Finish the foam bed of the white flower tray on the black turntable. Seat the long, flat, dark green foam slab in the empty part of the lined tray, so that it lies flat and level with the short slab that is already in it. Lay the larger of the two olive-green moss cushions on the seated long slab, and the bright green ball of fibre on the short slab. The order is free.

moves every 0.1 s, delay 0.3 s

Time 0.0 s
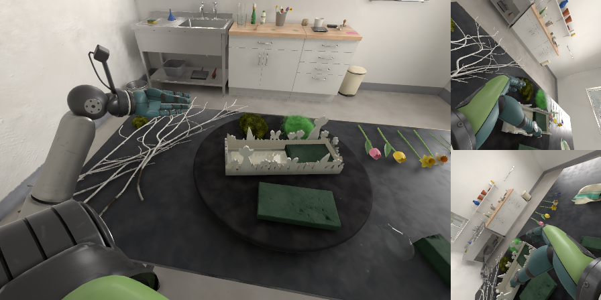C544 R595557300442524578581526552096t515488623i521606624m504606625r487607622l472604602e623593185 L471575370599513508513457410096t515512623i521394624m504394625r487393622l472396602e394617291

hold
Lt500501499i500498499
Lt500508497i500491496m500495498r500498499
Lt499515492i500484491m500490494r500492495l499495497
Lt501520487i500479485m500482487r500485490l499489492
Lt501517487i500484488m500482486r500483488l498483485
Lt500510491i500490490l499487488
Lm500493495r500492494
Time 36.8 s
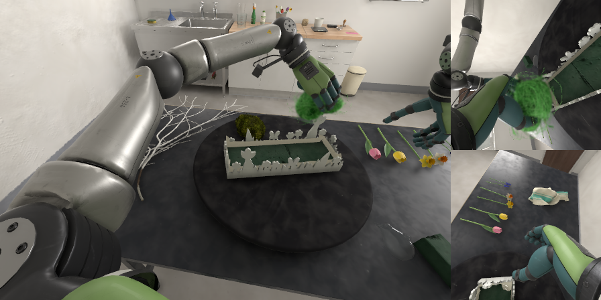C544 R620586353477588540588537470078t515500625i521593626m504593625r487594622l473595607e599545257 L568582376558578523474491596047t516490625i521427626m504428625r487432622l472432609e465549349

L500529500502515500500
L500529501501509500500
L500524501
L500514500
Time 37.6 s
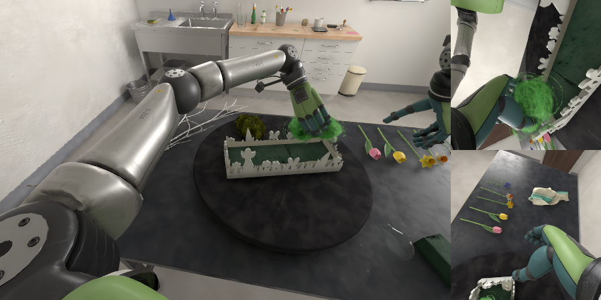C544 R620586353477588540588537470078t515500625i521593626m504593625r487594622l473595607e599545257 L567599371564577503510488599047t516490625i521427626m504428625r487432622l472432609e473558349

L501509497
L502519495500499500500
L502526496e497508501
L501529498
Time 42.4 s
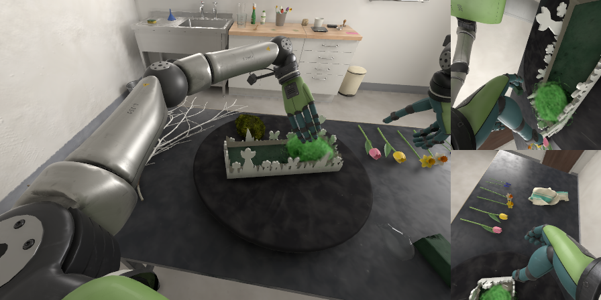C544 R620586353477588540588537470078t515500625i521593626m504593625r487594622l473595607e599545257 L557596373557582503520482596096t516526615i521381616m504380617r488380613l472383592e470553349

L488501516509512512500
L489502516509512512500
L488502516508512511500
L488502516508512512500
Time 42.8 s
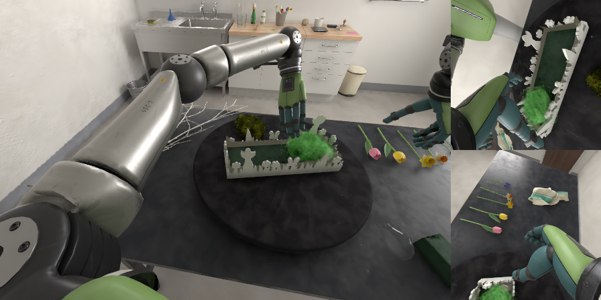C544 R620586353477588540588537470078t515500625i521593626m504593625r487594622l473595607e599545257 L552596379543590505540476588096t515528614i522380615m504379616r488378612l472385594e481549346

L488502516509512512500
L489502515509512512500
L488503515509512512500
L489503515509512511500
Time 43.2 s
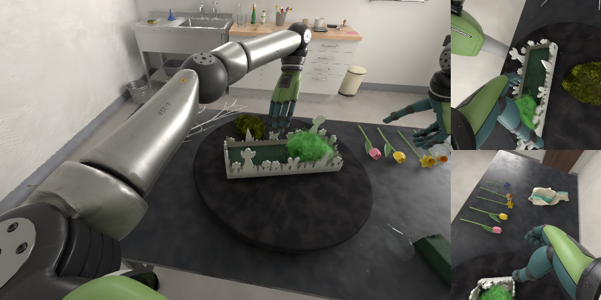C544 R620586353477588540588537470078t515500625i521593626m504593625r487594622l473595607e599545257 L546597387529595510560474576096t515527614i522380615m504379616r488378612l472385594e492548341

L488503515509512511500
L488502515509512512500
L488503515508512512500
L488503515508513512500
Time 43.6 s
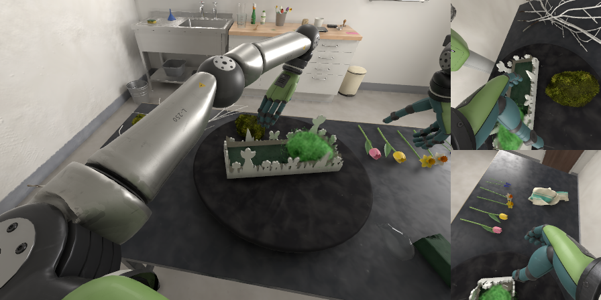C544 R620586353477588540588537470078t515500625i521593626m504593625r487594622l473595607e599545257 L541598393517597517575476562096t515527614i521380615m504379616r488378612l472385594e496548339

L488503515509512511500
L489503513509512511500
L490503511508512511500
L491504511508512511500
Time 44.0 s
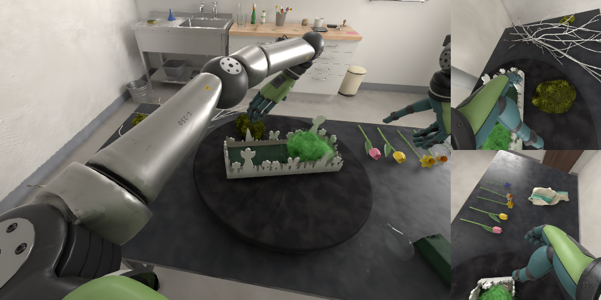C544 R620586353477588540588537470078t515500625i521593626m504593625r487594622l473595607e599545257 L534599401502596528590485542096t515527614i522380615m504379616r488378612l472385594e496547339

L491505511509512511500
L490512512508512511500
L488518513507510510500
L492522509506508508500
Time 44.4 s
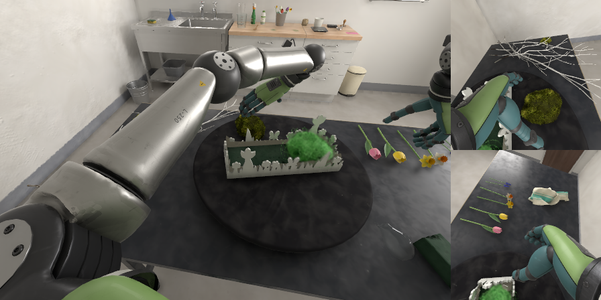C544 R620586353477588540588537470078t515500625i521593626m504593625r487594622l473595607e599545257 L530600406494592539596495526096t515527614i521380615m504379616r488378612l472385594e494546340

L498522502504506505500e501505500
L500514499502503502500
hold
L500500500
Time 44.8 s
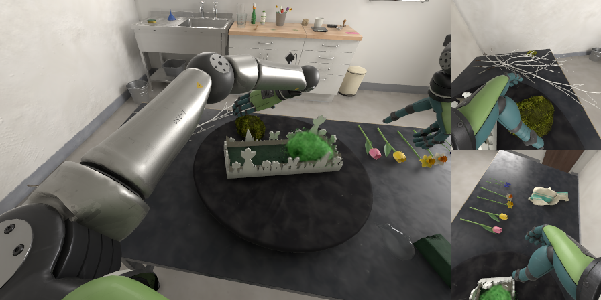C544 R620586353477588540588537470078t515500625i521593626m504593625r487594622l473595607e600545257 L525607411488586550599508510096t515527614i521380615m504379616r488378612l472385594e491547342

hold
hold
hold
L499508502499500500500t500499501r500503502l499500500
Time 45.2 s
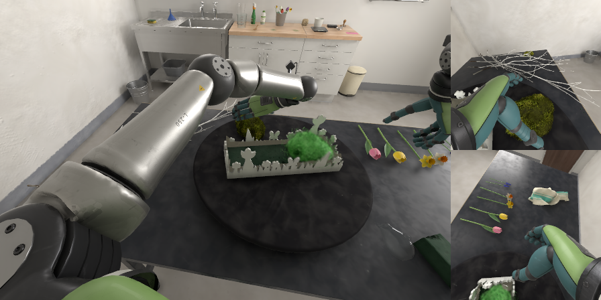C544 R620586353477588540588537470078t515500625i521593626m504593625r487594622l473595607e599545257 L525610411488585552599510508096t515527614i521380615m504379616r488378612l472385594e491548342

L498516504498500500500t500495503i499502501m500501501
L497523504t500498501i500501501m500502501
L498525504499500499500t500497501m500501500e499522502
L498525503t500493503i500503501m500502500l500498498
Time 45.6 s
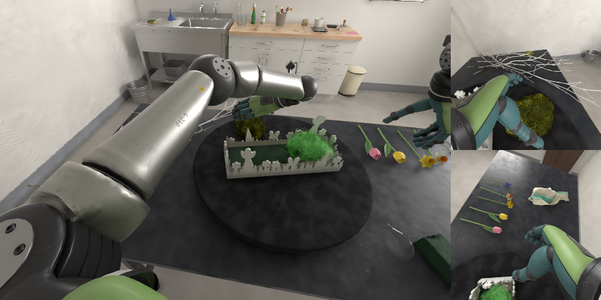C544 R620586353477588540588537470078t515500625i521593626m504593625r487594622l473595607e599545257 L525611411488585551599510508096t515527614i521380615m504379616r488379613l472385594e492549342

L498525502t500501500i500501500m500499500
L500522501t500497502i500502501m500501501
L500517501t500503498i500499500m500500501
L500510501t500499500i500499499
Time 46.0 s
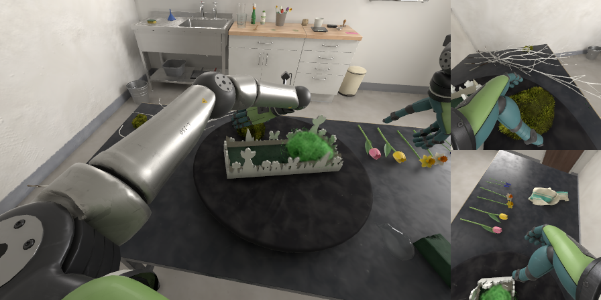C544 R620586353477588540588537470078t515500625i521593626m504593625r487594622l473595607e599545257 L524622413488586550599509508096t515522617i521382616m504381616r488381614l472387596e492557342

Lt500495502i500501500m500501500
Lt500502499i500500501m500501501
hold
Lt500503499i500499500m500501501r500502502l499508506
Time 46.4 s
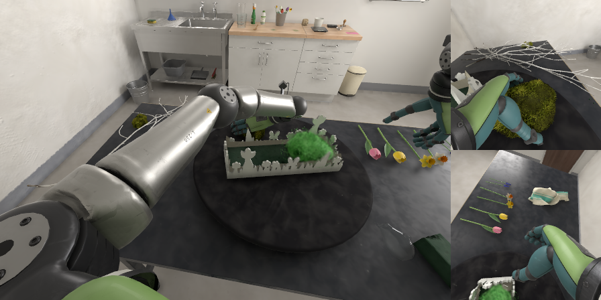C544 R620586353477588540588537470078t515500625i521593626m504593625r487594622l473595607e599545257 L524629413489586550599509508096t515522617i521382616m504381617r488381614l472387596e494562341

Lt500493505i500505504m500507505r500508505l500514509
Lt500489507i500511507m500512507r500512507l500515509
Li500514507m500512506r500512505l500509505
Lt500491503i500516505m500513503r500512503l500508503
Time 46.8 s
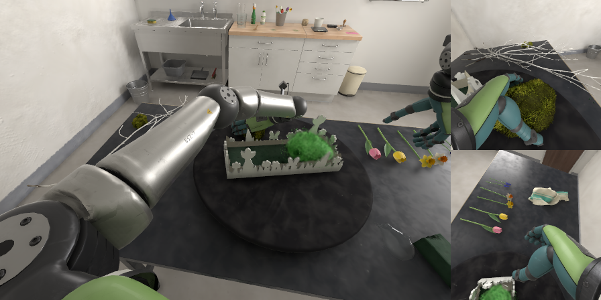C544 R620586353477588540588537470078t515500625i521593626m504593625r487594622l473595607e599545257 L524629413489586550599509507096t515523616i521382617m504382618r488381615l472389597e494562341

Lt500489503i500513503m500512501r499512501l500505502
Lt500488502i500508501m500512500r499510501
Lt500499500i500510501m500512500r499513501l500505501
Lt500505499i500513500m500512500r499515501
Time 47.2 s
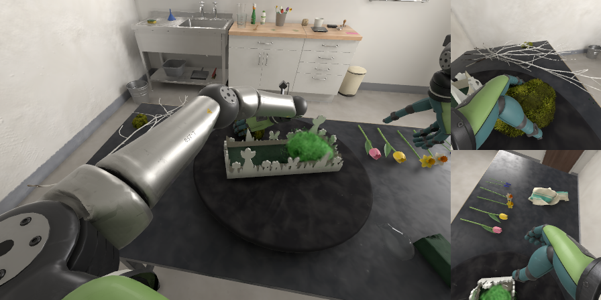C544 R620586353477588540588537470078t515500625i521593626m504593625r487594622l473595607e599545257 L524629413488586550599509508096t515514622i521396624m504396625r488393620l472406607e494562341

Li500513500m500505500r498514501
Li500505500m500505500r498507501
L501503499i500506500m500504500r498506501
Lt500489504i500505501m500502500r498508501l500502500
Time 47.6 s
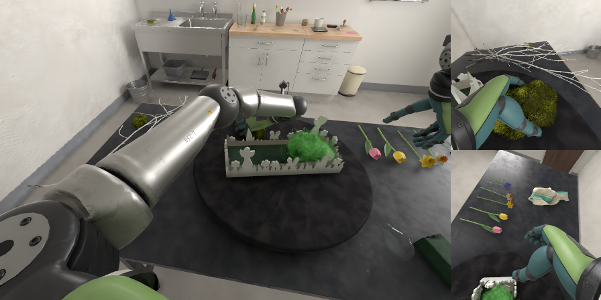C544 R620586353477588540588537470078t515500625i521593626m504593625r487594622l473595607e599545257 L524628413488586550599510507091t515514622i521406625m504410625r489404621l472413609e494562341

Lt500482505i500508500m500503499
Lt500477506i500511500m500504499r498508500
Lt500481504
Lt500482503i499511500m500506500r498509500l500504500
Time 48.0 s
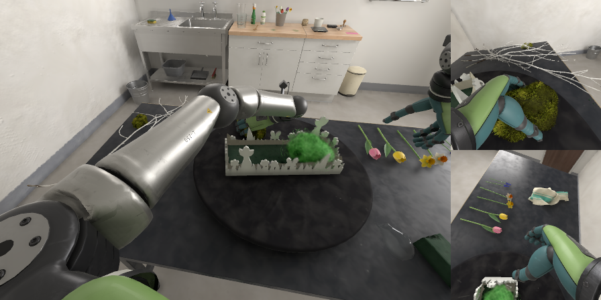C544 R620586353477588540588537470078t515500625i521593626m504593625r487594622l473595607e599545257 L524628413488586550599510507089t515516621i521411625m504414626r490410621l472414609e494562341

Lm500506500
Lt500487502i500510500r498508501l500504500
Lt500488501i500510499m500505499r498507500l500503500
Lt500488501
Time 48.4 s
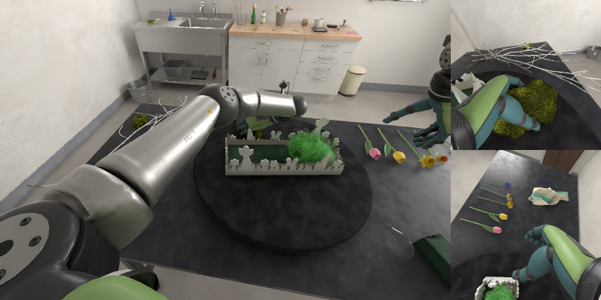C544 R620586353477588540588537470078t515500625i521593626m504593625r487594622l473595607e599545257 L524628413488586550599510507070t515501626i521415625m504416625r490414621l472416609e494562341

Lr498506500
Lt500489500i500508499m500504500r498506500l500502500
hold
L501499499t500489500i500508500r498506500l500503500
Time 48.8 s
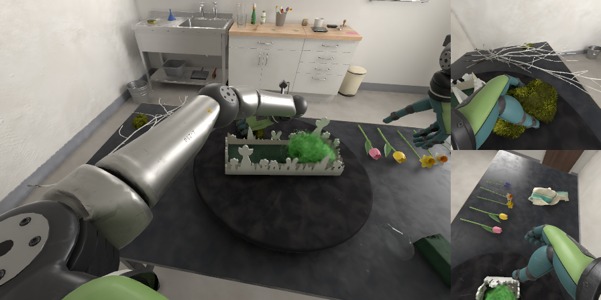C544 R620586353477588540588537470078t515500625i521593626m504593625r487594622l473595607e600545257 L524628413488586550599510507062t515497627i521419625m504420625r490418621l472419609e494562341

L501492499i500509500m500504500r498506500l500503500
L501482500t500489500i500509499r499505500
L500475501500500500500i500509499r500504500l500503500
L500472501499505500500t500489499i500509499m500503499
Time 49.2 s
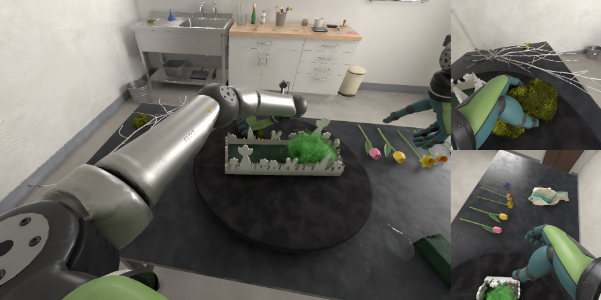C544 R620586353477588540588537470078t515500625i521593626m504593625r487594622l473595607e599545257 L524628413488586550599510507058t516495626i521421625m504422625r489421621l472421609e494561341

L500472500498511501500t500489499m500503499r500503500l501503500
L499473500497515502500i500509499m500504499r500503500l501503500
L499476500496517502500t499492500m500504500r500505500l500505500
L499476500496518502500t499495499i500507499m500504500r500505500l500505500
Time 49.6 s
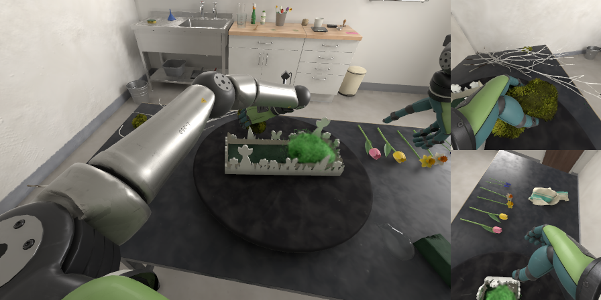C544 R620586353477588540588537470078t515500625i521593626m504593625r487594622l473595607e599545257 L524618413490586549599509504054t516493626i521423625m504425625r488426621l472424609e490554343

L499475500496519502500t499497499r500505500l500504500
L499473500496519502500t499498500i500505500m500502500l500503500e470483504
L499473500497519502500m500502500r500503500l500503500e470486503
L499476499497519502500t500496500r500503500
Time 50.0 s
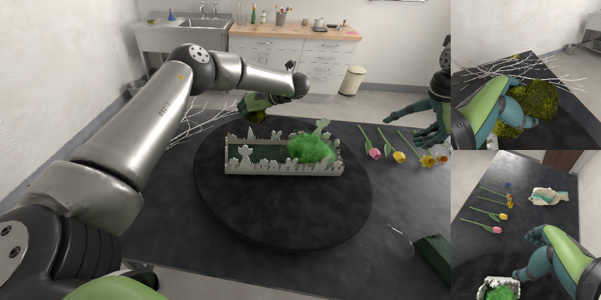C544 R620586353477588540588537470078t515500625i521593626m504593625r487594622l473595607e599545257 L524608413499589546597512480052t516493625i521425625m504428625r488430621l472428609e480543345

L500478496496519502500
L501482493496519502500t500495500i500504499m500501500
L501486491497518502500
L501490488497518502500
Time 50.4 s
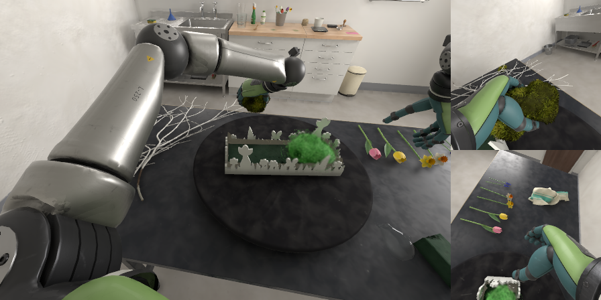C544 R620586353477588540588537470078t515500625i521593626m504593625r487594622l473595607e599545257 L524597413508591540587513452057t515499624i521425626m504429625r488432622l472431609e468535346

L501493486496518502500i500504500
L502497483496519502500
L503500481496519503500t499496501
L503503479496519503500
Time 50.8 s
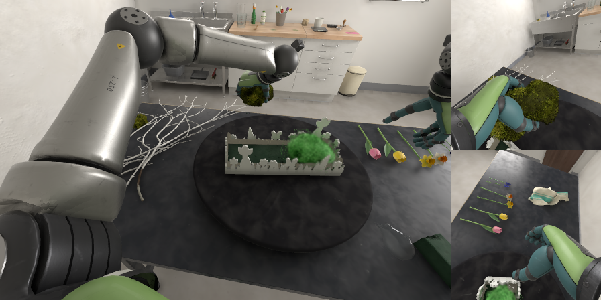C544 R620586353477588540588537470078t515500625i521593626m504593625r487594622l473595607e599545257 L525590409515594532570513430057t516499624i521425625m504428625r488433622l472431609e457530345

L504505477496519502500t499495500
L504507476496519502500
L503508476496518502500
L503508475496518502500e484500498
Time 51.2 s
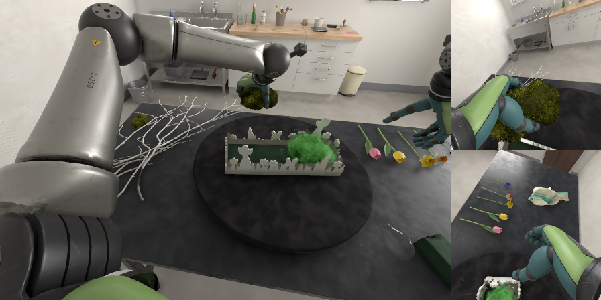C544 R620586353477588540588537470078t515500625i521593626m504593625r487594622l473595607e599545257 L526590400518596521547511412060t515502624i521424626m504428626r488433622l472431609e448529345

L503508475496519502500
L504508475496519502500
L504508476496518502500
L504508476496519502500
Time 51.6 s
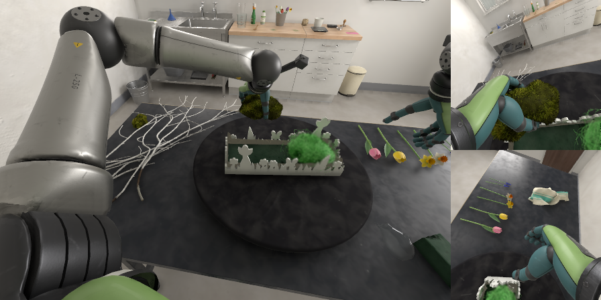C544 R620586353477588540588537470078t515500625i521593626m504593625r487594622l473595607e599545257 L528594389520598510521506402058t516499624i521424626m504428626r488433622l472431609e440530344

L504508475496519502500
L504508475496518502500
L504508477496517502500
L503507482497514502500
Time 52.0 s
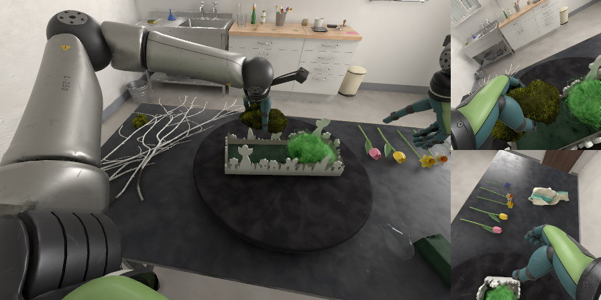C544 R620586353477588540588537470078t515500625i521593626m504593625r487594622l473595607e599545257 L529598377517599498489500401058t516499624i521424626m504428626r488433622l472431609e434533343

L502504488498510501500
L502502493e499498499
hold
L500500500
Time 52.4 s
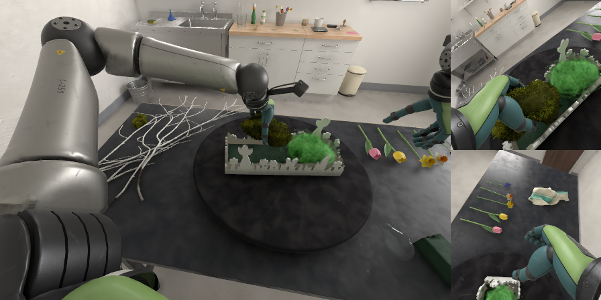C544 R620586353477588540588537470078t515500625i521593626m504593625r487594622l473595607e599545257 L531601368513599490468495405058t516499624i521424626m504428626r488433622l472431609e432534343

hold
hold
hold
L499504503500503500500
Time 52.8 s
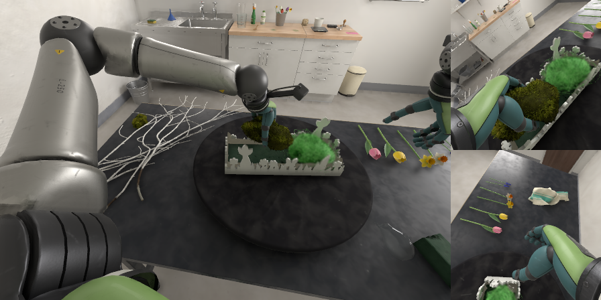C544 R620586353477588540588537470078t515500625i521593626m504593625r487594622l473595607e599545257 L531602366512599489464494407058t516499624i521424626m504428626r488433622l472431609e432533343

L497509506500506500500
L496516508500508500500e493514502
L496520508500508500500e493520503
L497522505
